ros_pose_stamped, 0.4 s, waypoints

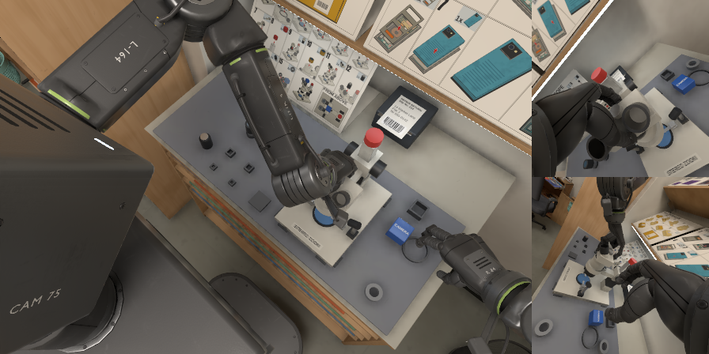R 407 -233 269, 9 24 -97, 36 90 26, 45, tips 12 11 104, 20 68 105, 5 68 105, -8 34 55, -18 33 50. L 427 -22 214, 3 1 -100, -100 0 -3, 50, tips 12 -7 105, 20 -70 105, 5 -70 105, -8 -36 47, -18 -35 43. Base. Camera 144 -141 883, 28 32 -91, 68 -73 -5
right_pose: {position: {x: 0.4071, y: -0.2333, z: 0.2687}, orientation: {x: 0.188, y: 0.974, z: 0.128, w: 0.023}}
right_gripper: {position: 0.0446}
right_thumb: {thumb_x: 0.0124, thumb_y: 0.0108, thumb_z: 0.1043}
right_index: {index_x: 0.0200, index_y: 0.0680, index_z: 0.1052}
right_middle: {middle_x: 0.0053, middle_y: 0.0681, middle_z: 0.1050}
right_ring: {ring_x: -0.0081, ring_y: 0.0341, ring_z: 0.0552}
right_little: {little_x: -0.0179, little_y: 0.0328, little_z: 0.0502}
left_pose: {position: {x: 0.4272, y: -0.0215, z: 0.2142}, orientation: {x: -0.707, y: 0.707, z: -0.007, w: 0.014}}
left_gripper: {position: 0.0502}
left_thumb: {thumb_x: 0.0123, thumb_y: -0.0072, thumb_z: 0.1046}
left_index: {index_x: 0.0200, index_y: -0.0699, index_z: 0.1052}
left_middle: {middle_x: 0.0051, middle_y: -0.0702, middle_z: 0.1055}
left_ring: {ring_x: -0.0084, ring_y: -0.0359, ring_z: 0.0468}
left_little: {little_x: -0.0182, little_y: -0.0348, little_z: 0.0431}
base: {forward: 0.0000, left: 0.0000, turn_left: 0.000}

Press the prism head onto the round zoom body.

right_pose: {position: {x: 0.4070, y: -0.2332, z: 0.2688}, orientation: {x: 0.188, y: 0.974, z: 0.128, w: 0.024}}
right_thumb: {thumb_x: 0.0121, thumb_y: 0.0102, thumb_z: 0.1042}
right_middle: {middle_x: 0.0053, middle_y: 0.0680, middle_z: 0.1050}
right_ring: {ring_x: -0.0081, ring_y: 0.0342, ring_z: 0.0544}
right_little: {little_x: -0.0173, little_y: 0.0329, little_z: 0.0494}
left_pose: {position: {x: 0.4270, y: -0.0218, z: 0.2111}, orientation: {x: -0.713, y: 0.701, z: -0.006, w: 0.014}}
left_gripper: {position: 0.0354}
left_thumb: {thumb_x: 0.0143, thumb_y: -0.0452, thumb_z: 0.0946}
left_index: {index_x: 0.0180, index_y: -0.0519, index_z: 0.1032}
left_middle: {middle_x: 0.0051, middle_y: -0.0512, middle_z: 0.1005}
left_ring: {ring_x: -0.0086, ring_y: -0.0352, ring_z: 0.0472}
left_little: {little_x: -0.0179, little_y: -0.0348, little_z: 0.0433}
